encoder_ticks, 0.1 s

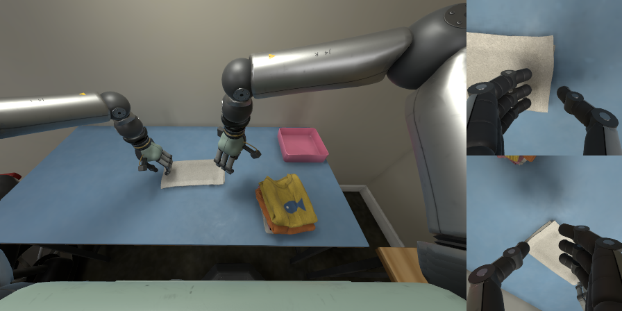R joints 115 13 -106 105 -70 17 38, 487 9 164, 7 7 -99, -81 58 -2, 39, tips 0 -29 145, 23 27 147, 0 27 147, -23 27 147. L joints 110 51 -124 101 -66 12 53, 531 312 59, 1 -9 -100, -7 99 -9, 34, tips 0 27 145, 23 -25 146, 0 -25 146, -23 -25 147. Torso joints 657. Base. Head 0 49. Camera 133 2 601, 66 0 -75, 0 -100 0
3361,2196,839,3241,1256,2238,2480,39,0,-29,145,23,27,147,0,27,147,-23,27,147,3305,2631,638,3197,1297,2181,2646,34,0,27,145,23,-25,146,0,-25,146,-23,-25,147,657,0,0,2048,2049,2602

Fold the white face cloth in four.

3361,2196,839,3241,1256,2238,2480,39,0,-29,145,23,28,147,0,27,147,-23,27,147,3289,2630,637,3193,1310,2171,2645,33,0,27,145,23,-25,146,0,-25,146,-23,-25,147,657,0,0,2048,2051,2602
